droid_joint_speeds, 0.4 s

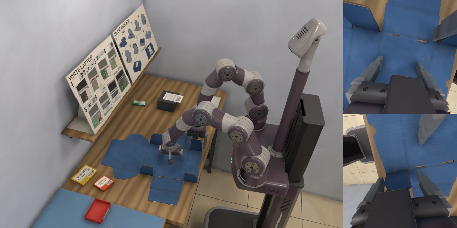R joints -15 17 34 114 1 15 -76, 343 -111 842, -1 0 -100, 100 1 -1, 90. L joints -16 35 35 81 49 31 -116, 459 -19 819, 1 -41 -91, -100 -2 0, 93. Torso joints 670. Base. Camera 259 1304 2174, 12 -77 -62, -98 -19 4

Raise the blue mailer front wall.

[0.04, 0.02, -0.12, -0.12, 0.00, 0.22, -0.04, 0.04, 0.00, 0.00, 0.00, 0.00, 0.00, 0.00, 0.00, 0.00, -0.001, 0.000, 0.000, 0.000]
